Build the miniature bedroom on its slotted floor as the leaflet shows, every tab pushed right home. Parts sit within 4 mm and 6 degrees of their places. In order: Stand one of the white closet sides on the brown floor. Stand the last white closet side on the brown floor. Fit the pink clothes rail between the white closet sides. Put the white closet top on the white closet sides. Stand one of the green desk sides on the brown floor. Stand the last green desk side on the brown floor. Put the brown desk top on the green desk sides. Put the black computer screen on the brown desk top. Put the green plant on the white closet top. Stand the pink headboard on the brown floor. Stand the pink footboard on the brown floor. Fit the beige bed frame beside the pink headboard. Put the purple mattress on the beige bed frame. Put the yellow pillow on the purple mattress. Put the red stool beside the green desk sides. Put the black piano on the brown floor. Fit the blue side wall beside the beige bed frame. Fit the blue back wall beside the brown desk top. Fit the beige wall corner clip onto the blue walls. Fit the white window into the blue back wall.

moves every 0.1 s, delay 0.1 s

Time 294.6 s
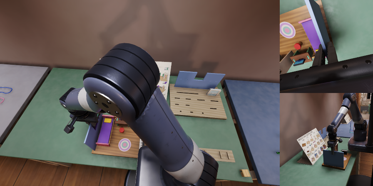C555 R439660310501600499400501510017e492542282 E505555

R502498500
R502496500
R501494499
R500488499
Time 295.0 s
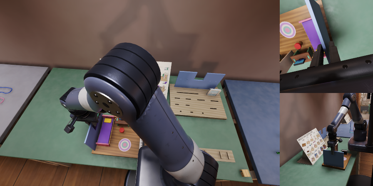C555 R439659310500600499400500510017e493541281 E505555

R501482500
R503476500
R506472501
R517474504500496500500
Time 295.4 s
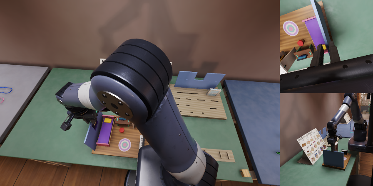C555 R440649310500600499400500510017e498537279 E505555

R530478508500492500500
R545482513500489500500
R554485517500486500500
R558488520500485500500
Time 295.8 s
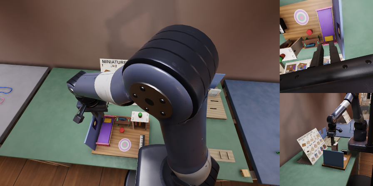C555 R457641316500600499400500493017e512530276 E505555

R559490521500484500500
R559493522500483499500
R559494523501483499500
R559495524501483499500
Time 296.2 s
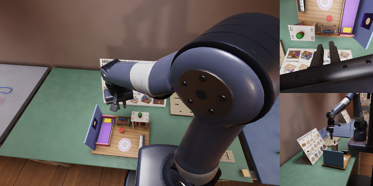C555 R483637326499600499405499469017e525527273 E505555

R559496524500483499500
R558498526500483499500
R557499527501483499500
R557500528501483499500
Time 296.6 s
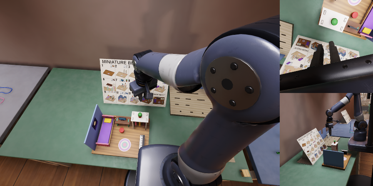C555 R508636337499600500416499446017e533526274 E505555

R557501528500482499500
R556502529500482499500
R556503531501483499500
R555504532501483499500
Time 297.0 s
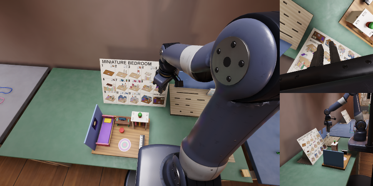C555 R535637351499600500435499424017e538527281 E505555

R555505533500482499500
R554507535500482499500
R553508535500483499500
R552509536501483499500
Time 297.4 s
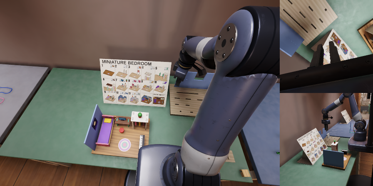C555 R556640364499600499455499411017e545533295 E505555

R550510538501483500500
R548511540500484500500
R545512540500485499500
R539512538501486499500
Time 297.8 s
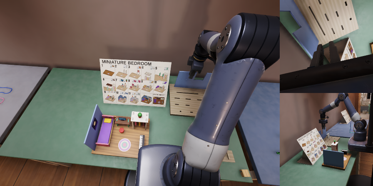C555 R576644381499600499478499402017e555543310 E505555

R531511534501489500500
R520509527501493500500
R511507518501496499500
R504503508
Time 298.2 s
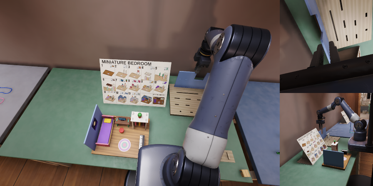C555 R586648392499600500490500400017e561554319 E505555

hold
hold
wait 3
R499499499
hold
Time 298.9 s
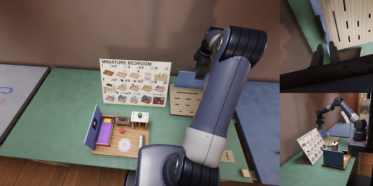C555 R586649393500600500490500400017e561554320 E505555

hold
hold
R500509499
R500517499
R500520499
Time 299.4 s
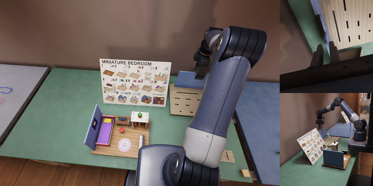C555 R586652393500600500490500400017e561555321 E505555

R500517499
R500514499
R500511499
hold
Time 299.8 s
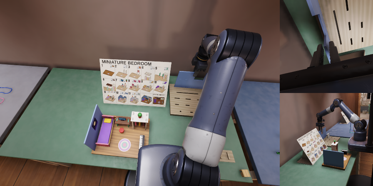C555 R586659393500600500490500400017e562558323 E505555

R500501499
hold
hold
R500499499500500500483
hold
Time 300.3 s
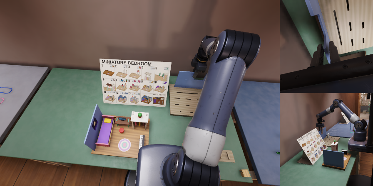C555 R586660393500600500490500400017e562558323 E505555

hold
hold
R500498499
R500494499
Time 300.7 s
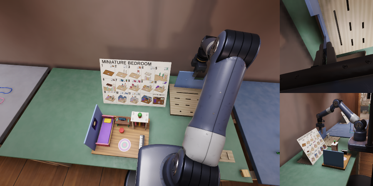C555 R586660393500600500490500400006e562558323 E505555

R500488499
R500483499
R500482499
R500488499
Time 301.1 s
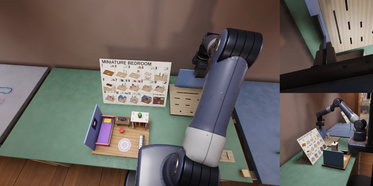C555 R586653393500600500490500400006e562556321 E505555

hold
hold
hold
R500494499
R500489499
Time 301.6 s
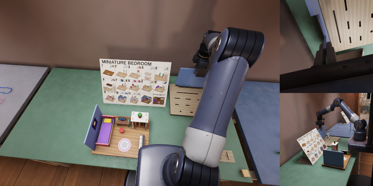C555 R586653393500600500490500400006e561555321 E505555

R500485499
R500481498
R499467496
R497452493
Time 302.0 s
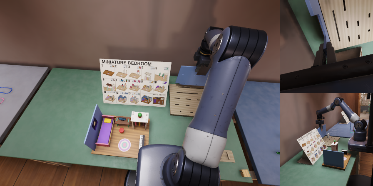C555 R586646393500600500490500400006e560552318 E505555

R494443489
R491441485
R487442480
R482445476
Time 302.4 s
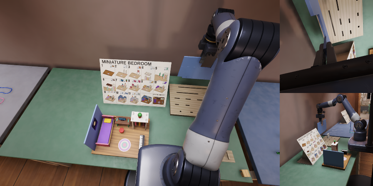C555 R583621388500600500490500400006e556542307 E505555

R475450471
R469456468
R462463467
R456471466
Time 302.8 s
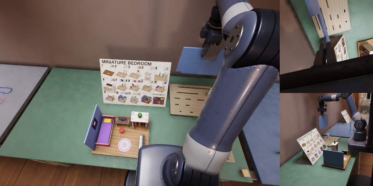C555 R571600375500600500490500400006e548531291 E505555

R451481467
R448490467
R446499469
R445506472
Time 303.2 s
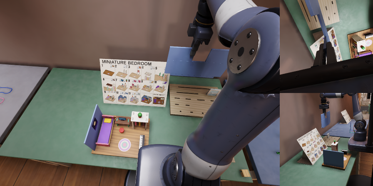C555 R549593362500600500490500400006e540526275 E505555

R445513475
R445519477
R446524479
R447528481
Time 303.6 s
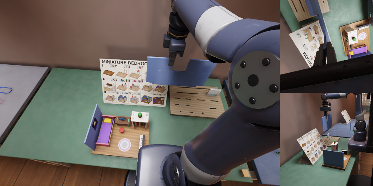C555 R525600351500600500490500400006e537525268 E505555

R448532483
R450534485
R451537486
R452539487
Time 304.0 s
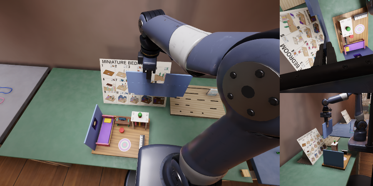C555 R502614344500600500490500400006e532525271 E505555

R454541488
R456543490
R457544491
R459545491
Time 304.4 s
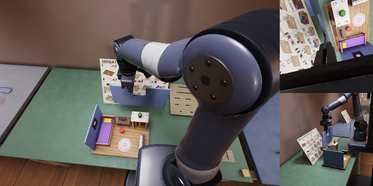C555 R482632339500600500490500400006e521529281 E505555

R464543491
R470538492
R479530494
R488521496
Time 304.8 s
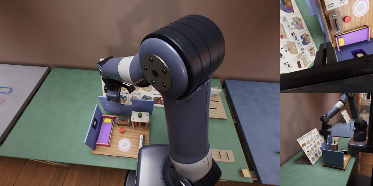C555 R467649336500600500490500400006e510535289 E505555

R495511497
hold
hold
hold
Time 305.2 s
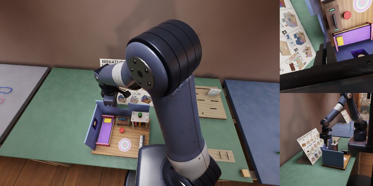C555 R465654335500600500490500400006e508537290 E505555

hold
R501499500
R502499500
R502499500
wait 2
R501500498
R501502496
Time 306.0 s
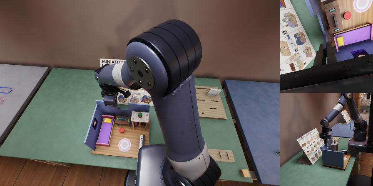C555 R465654335500600500490500400006e508537290 E505555

R500503496
R501503497
R501503498
R501504499
